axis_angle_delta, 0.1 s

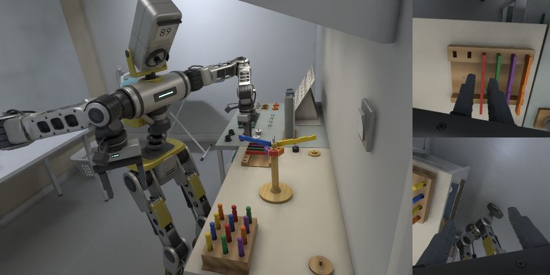R 360 -385 270, 1 -1 -100, -58 -82 0, 74. L 293 283 123, 0 0 -100, -20 98 0, 18. Base. Camera 910 -649 628, -63 66 -40, 76 64 -13

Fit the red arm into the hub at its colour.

right position: 0.0 0.0 0.0
left position: -0.3 0.3 -3.4; rotation: 0.00 -0.03 1.00 9.6; gripper: 2.1
base: 0.0 0.0 0.0
